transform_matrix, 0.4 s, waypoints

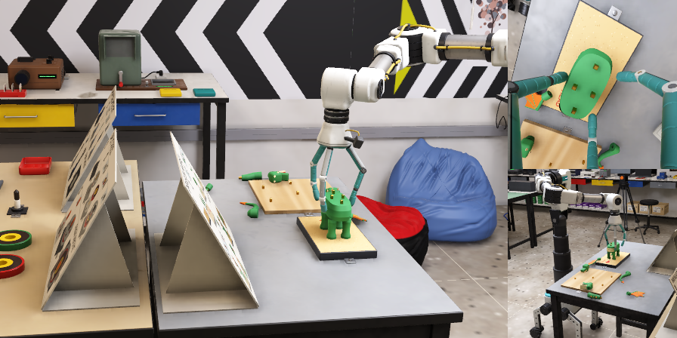R 568 -224 101, 0 1 -100, 100 -8 0, 85, tips 0 -49 200, 42 24 199, -42 24 199. Base. Camera 1075 1446 709, -18 -94 -29, -98 17 3
matrix: 0.077 0.997 0.005 0.568 0.997 -0.077 0.009 -0.224 0.009 0.004 -1.000 0.101; gripper: 0.085; thumb: 0.000 -0.049 0.200; index: 0.042 0.024 0.199; middle: -0.042 0.024 0.199
base: 0.000 0.000 0.000

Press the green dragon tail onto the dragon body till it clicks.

matrix: 0.077 0.997 0.003 0.568 0.997 -0.077 0.008 -0.226 0.008 0.003 -1.000 0.134; middle: -0.043 0.025 0.199
